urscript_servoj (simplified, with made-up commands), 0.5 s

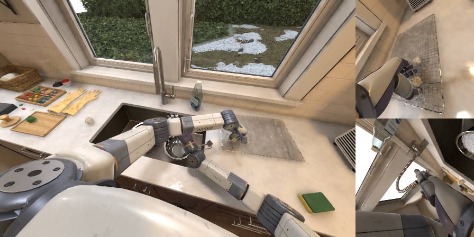R joints 34 9 -79 83 -113 -38 -35, 499 169 1128, 30 36 88, 56 68 -47, 29, tips 56 104 74, 27 143 97, 4 153 102, -18 145 98, -40 123 85. L joints 56 2 -72 67 45 -54 12, 593 -137 953, 1 0 -100, -65 76 0, 46, tips 15 -16 125, 21 -78 126, 4 -77 125, -13 -77 122, -28 -80 109. Torso joints 839. Base. Head 22 48. Camera 123 30 1549, 62 25 -74, 38 -93 0
right: servoj([0.5876, 0.1602, -1.3731, 1.4536, -1.9712, -0.6585, -0.6175])
right: rq_move(177)
right: set_thumb([0.056, 0.104, 0.074])
right: set_index([0.027, 0.143, 0.097])
right: set_middle([0.004, 0.153, 0.102])
right: set_ring([-0.018, 0.145, 0.098])
right: set_little([-0.040, 0.123, 0.085])
left: servoj([0.9857, 0.0354, -1.2494, 1.1701, 0.7835, -0.9461, 0.2176])
left: rq_move(132)
left: set_thumb([0.015, -0.016, 0.125])
left: set_index([0.021, -0.078, 0.126])
left: set_middle([0.004, -0.077, 0.125])
left: set_ring([-0.013, -0.077, 0.122])
left: set_little([-0.028, -0.080, 0.109])
set_torso([0.839])
set_base([0.000, 0.000, 0.0000])
set_head([0.3854, 0.8389])

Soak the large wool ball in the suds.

right: rq_move(178)
right: set_little([-0.040, 0.122, 0.085])
left: servoj([1.0255, 0.0622, -1.2215, 1.2535, 0.8034, -1.0271, 0.2411])
left: rq_move(94)
left: set_thumb([0.015, -0.008, 0.125])
left: set_index([0.021, -0.086, 0.126])
left: set_middle([0.004, -0.085, 0.125])
left: set_ring([-0.013, -0.087, 0.122])
left: set_little([-0.028, -0.087, 0.109])
set_base([0.000, 0.000, -0.0001])
